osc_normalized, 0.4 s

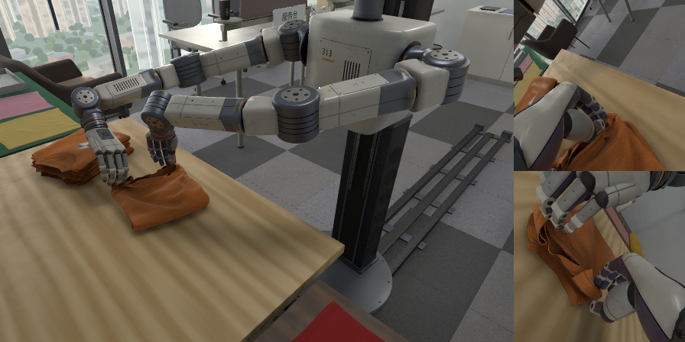R 661 -301 844, 23 24 -94, -18 96 20, 24, tips 15 27 124, 21 66 125, 4 66 125, -13 67 122, -27 69 109. L 509 -265 854, 1 4 -100, 35 94 4, 0, tips 15 -46 122, 21 -55 125, 4 -53 124, -13 -51 122, -27 -53 109. Base. Camera 883 549 1387, -54 -64 -55, -76 65 0

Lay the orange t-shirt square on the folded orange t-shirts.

[0.003, -0.014, -0.025, 0.070, -0.116, 0.137, 0.19, 0.001, -0.034, 0.000, -0.001, 0.036, 0.000, 0.000, 0.036, -0.001, 0.000, 0.031, 0.000, 0.000, 0.029, 0.000, 0.000, 0.000, 0.000, 0.000, 0.000, 0.000, 1.00, 0.000, 0.000, 0.000, 0.000, 0.000, 0.000, 0.000, 0.000, 0.000, 0.000, 0.000, 0.000, 0.000, 0.000, 0.000, 0.000, 0.000, 0.000]
